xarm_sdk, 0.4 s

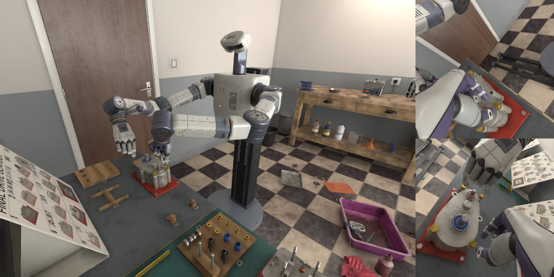R 686 -64 965, 0 0 -100, 16 99 0, 7, tips 15 31 124, 16 62 125, 7 44 74, -10 40 66, -21 39 59. L 609 80 966, 0 0 -100, 36 93 0, 7, tips 15 -31 124, 16 -62 125, 6 -44 74, -10 -40 66, -21 -39 60. Base. Camera 972 697 1379, -64 -65 -41, -72 70 1
right.set_servo_cartesian([685.6, -63.6, 964.7, -179.9, -0.2, 170.8])
right.set_gripper_position(61)
right.move_thumb(15.0, 31.0, 124.3)
right.move_index(15.5, 62.1, 125.4)
right.move_middle(6.6, 43.7, 74.3)
right.move_ring(-9.8, 40.0, 65.7)
right.move_little(-21.2, 39.0, 59.5)
left.set_servo_cartesian([608.9, 80.5, 965.7, 180.0, -0.1, 159.0])
left.set_gripper_position(63)
left.move_thumb(14.7, -30.8, 124.0)
left.move_index(15.5, -62.1, 125.1)
left.move_middle(6.5, -43.9, 74.5)
left.move_ring(-9.9, -40.3, 66.2)
left.move_little(-21.4, -39.2, 60.0)
base.move(0.0, 0.0, 0.0)

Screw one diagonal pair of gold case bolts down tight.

right.set_servo_cartesian([686.0, -63.8, 964.3, -179.9, -0.2, 170.8])
right.set_gripper_position(59)
right.move_thumb(15.7, 30.8, 124.1)
right.move_index(14.9, 62.1, 125.4)
right.move_middle(6.5, 43.6, 74.3)
right.move_ring(-9.9, 40.2, 66.4)
right.move_little(-21.3, 39.0, 60.2)
left.set_servo_cartesian([606.1, 83.3, 954.7, 179.8, -0.2, 184.0])
left.set_gripper_position(81)
left.move_thumb(14.7, -29.8, 124.0)
left.move_index(14.5, -64.1, 125.1)
left.move_middle(6.4, -43.8, 74.4)
left.move_ring(-10.0, -40.4, 66.2)
left.move_little(-20.9, -39.2, 60.4)
